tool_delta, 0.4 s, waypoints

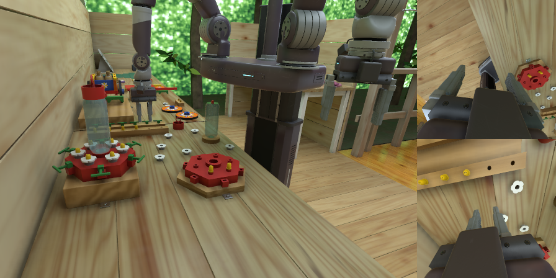R -248 301 973, 1 100 0, 94 -1 33, 30. L 313 139 518, 0 100 -1, -98 0 21, 94. Base. Camera 405, 1 37 93, 100 -4 0

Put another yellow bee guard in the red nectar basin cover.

R583470520500501500500 L499500500500500500500 B500500500
